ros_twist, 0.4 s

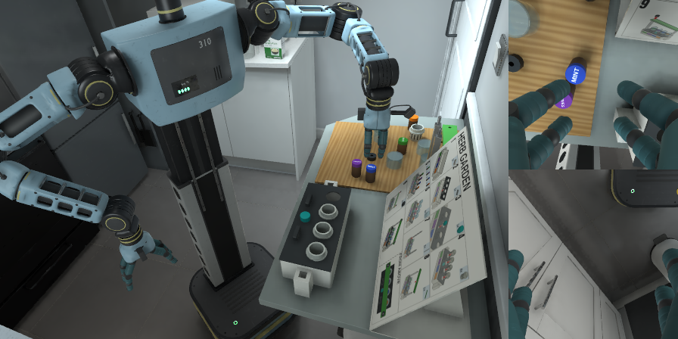R 212 -319 -5, 0 0 -100, 0 100 0, 112, tips 19 -66 131, 19 66 131, -19 66 131, -19 -66 131. L 406 346 155, 0 0 -100, 64 -77 0, 38, tips 18 27 131, 19 -27 131, -19 -27 131, -19 27 131. Base. Camera 906 -323 761, -68 38 -62, 57 81 -14

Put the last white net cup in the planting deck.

right_twist: {linear: {x: 0.000, y: 0.001, z: 0.000}, angular: {x: 0.00, y: 0.00, z: 0.00}}
right_gripper: {position: 0.112}
right_thumb: {thumb_x: 0.000, thumb_y: 0.000, thumb_z: 0.000}
right_index: {index_x: 0.000, index_y: 0.000, index_z: 0.000}
right_middle: {middle_x: 0.000, middle_y: 0.000, middle_z: 0.000}
right_ring: {ring_x: 0.000, ring_y: 0.000, ring_z: 0.000}
left_twist: {linear: {x: -0.042, y: 0.230, z: -0.024}, angular: {x: 0.00, y: 0.00, z: 0.12}}
left_gripper: {position: 0.039}
left_thumb: {thumb_x: 0.000, thumb_y: 0.000, thumb_z: 0.000}
left_index: {index_x: 0.000, index_y: 0.000, index_z: 0.000}
left_middle: {middle_x: 0.000, middle_y: 0.000, middle_z: 0.000}
left_ring: {ring_x: 0.000, ring_y: 0.000, ring_z: 0.000}
cmd_vel: {linear: {x: 0.000, y: 0.000}, angular: {z: 0.000}}
